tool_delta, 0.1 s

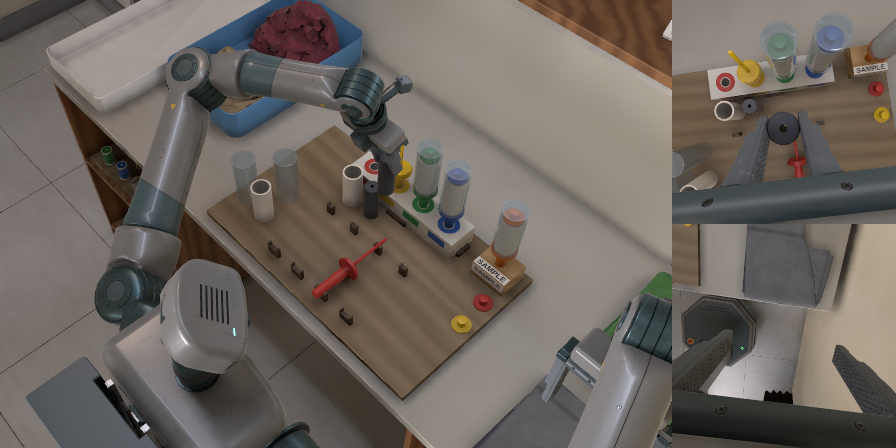R 341 984 403, 0 100 0, 68 0 -74, 128. L 102 1159 1035, 25 94 22, 68 0 -74, 36. Base. Camera 1461, 0 80 60, 100 0 0

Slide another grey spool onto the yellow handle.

R500500500 L557472485500501500495 B500500500
